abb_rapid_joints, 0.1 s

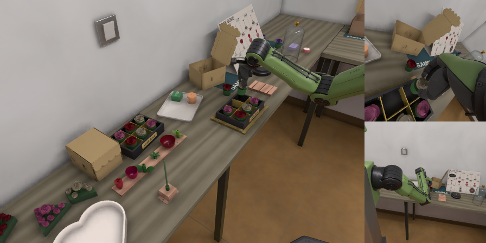R joints 22 36 101 -108 61, 506 -450 118, 0 -2 -100, 33 -94 1, 33, tips 15 23 124, 24 71 125, 6 71 126, -10 40 65. Torso joints 687. Base. Camera 384 555 723, 29 -72 -63, -94 -35 -4
MoveAbsJ [22.3,35.7,101.0,-107.6,61.0], vmax, fine, tool0;
g_MoveTo 32.7;
Set_thumb [14.7,23.0,124.5];
Set_index [23.6,70.9,125.2];
Set_middle [6.4,70.6,125.7];
Set_ring [-10.2,40.4,64.6];
Set_torso [686.7];
Set_base [0.0,0.0,0.0];

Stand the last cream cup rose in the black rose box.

MoveAbsJ [19.8,35.5,100.1,-104.7,62.4], vmax, fine, tool0;
g_MoveTo 30.2;
Set_thumb [14.7,24.5,124.3];
Set_index [23.4,70.0,125.0];
Set_middle [6.4,70.0,125.6];
Set_ring [-10.2,40.3,64.0];
